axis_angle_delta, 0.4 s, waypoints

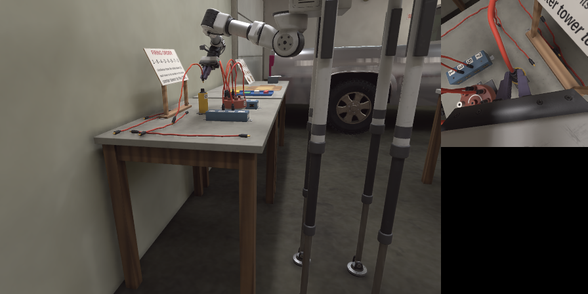R 698 -315 997, 22 59 -77, 94 -34 1, 14. Base. Camera 195 1185 1102, 26 -92 -31, -97 -26 -3

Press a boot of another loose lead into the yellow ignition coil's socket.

position: 0.0 0.5 -0.9; rotation: 0.91 -0.23 -0.35 3.0; gripper: 0.0
base: 0.0 0.0 0.0
